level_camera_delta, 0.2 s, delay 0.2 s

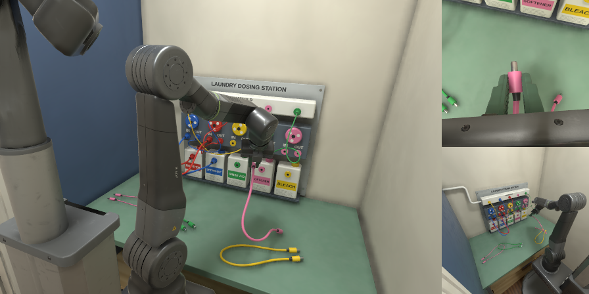R 139 379 855, 2 84 54, 100 0 -4, 16. Base. Camera 663, 1 35 94, 100 -4 0

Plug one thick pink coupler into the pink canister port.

R507600543502533499484
